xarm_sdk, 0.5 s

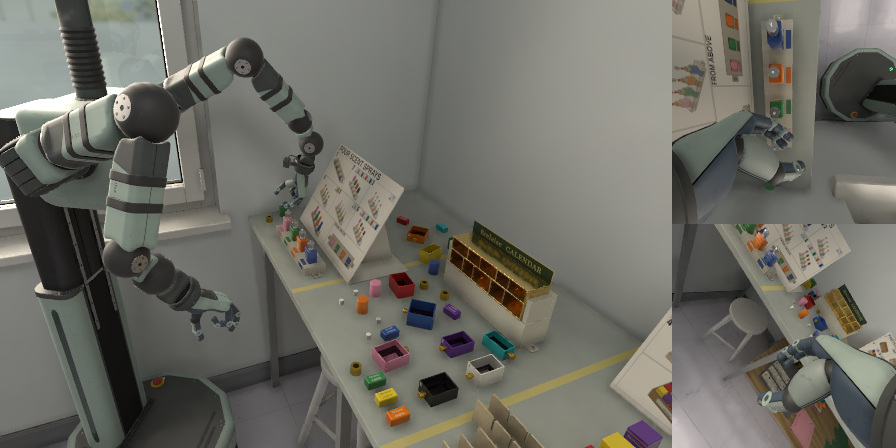R 384 -239 100, 0 -1 -100, 74 68 -1, 48, tips 13 9 105, 20 69 105, 6 70 105, -8 33 55. L 384 304 154, -83 13 -55, -54 5 84, 28, tips 12 -19 104, 20 -60 106, 5 -59 105, -8 -34 55. Base. Camera 710 -904 708, -11 88 -46, 99 14 2
right.set_servo_cartesian([383.6, -239.3, 99.9, -179.6, 0.1, 132.5])
right.set_gripper_position(505)
right.move_thumb(12.9, 8.8, 104.6)
right.move_index(20.4, 69.0, 105.4)
right.move_middle(5.8, 69.7, 105.5)
right.move_ring(-8.4, 33.5, 55.1)
left.set_servo_cartesian([384.2, 304.1, 153.9, 123.1, 1.7, -97.8])
left.set_gripper_position(300)
left.move_thumb(12.4, -18.8, 104.3)
left.move_index(20.4, -60.2, 105.7)
left.move_middle(5.5, -59.5, 104.8)
left.move_ring(-8.1, -33.8, 55.1)
base.move(0.0, 0.0, 0.0)

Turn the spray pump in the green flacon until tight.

right.set_servo_cartesian([383.6, -239.4, 99.8, -179.7, 0.1, 132.5])
right.set_gripper_position(510)
right.move_thumb(13.0, 8.9, 104.6)
right.move_index(20.3, 68.4, 105.4)
right.move_middle(5.8, 69.8, 105.5)
right.move_ring(-8.4, 33.6, 54.9)
left.set_servo_cartesian([409.2, 285.6, 150.4, 128.9, 17.3, -58.9])
left.set_gripper_position(303)
left.move_thumb(12.6, -18.8, 104.3)
left.move_index(20.4, -60.1, 105.7)
left.move_middle(5.5, -59.7, 104.9)
left.move_ring(-8.1, -33.7, 55.0)
base.move(0.1, 0.0, 0.0)
